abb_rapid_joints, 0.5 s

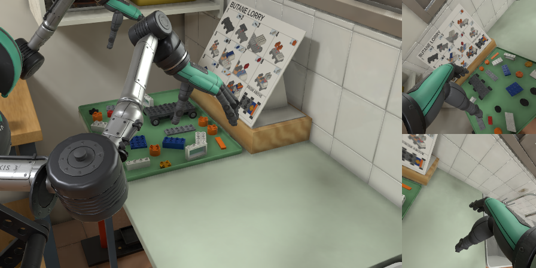R joints 94 20 -69 97 -125 98 -113, 529 8 249, 0 0 -100, 100 0 0, 96, tips 15 -12 123, 21 106 124, 4 106 125, -13 107 122, -28 104 102. L joints 10 66 40 119 74 -103 13, 386 436 278, 0 0 -100, -100 0 0, 96, tips 15 12 123, 21 -106 124, 4 -106 125, -13 -107 122, -28 -104 102. Torso joints 266. Base. Camera 392 -802 674, 14 86 -49, 99 -16 1
T_ROB_R: MoveAbsJ [94.3,20.5,-69.1,96.5,-125.2,98.1,-113.3], vmax, fine, tool0;
T_ROB_R: g_MoveTo 96.0;
T_ROB_R: Set_thumb [14.9,-12.0,123.1];
T_ROB_R: Set_index [21.1,105.6,124.2];
T_ROB_R: Set_middle [3.9,106.3,125.3];
T_ROB_R: Set_ring [-12.6,106.7,121.6];
T_ROB_R: Set_little [-28.2,104.3,102.2];
T_ROB_L: MoveAbsJ [9.7,66.0,40.0,119.3,74.4,-103.3,13.0], vmax, fine, tool0;
T_ROB_L: g_MoveTo 96.0;
T_ROB_L: Set_thumb [15.0,12.0,123.1];
T_ROB_L: Set_index [21.1,-105.7,124.2];
T_ROB_L: Set_middle [4.0,-106.2,125.3];
T_ROB_L: Set_ring [-12.6,-106.9,121.5];
T_ROB_L: Set_little [-28.2,-104.4,102.2];
Set_torso [266.0];
Set_base [0.0,0.0,0.0];

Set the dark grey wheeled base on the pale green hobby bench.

T_ROB_R: MoveAbsJ [94.3,20.4,-69.2,96.3,-125.2,98.0,-113.4], vmax, fine, tool0;
T_ROB_L: MoveAbsJ [11.8,66.5,36.2,116.1,76.2,-102.7,8.1], vmax, fine, tool0;
Set_base [0.3,0.2,0.0];
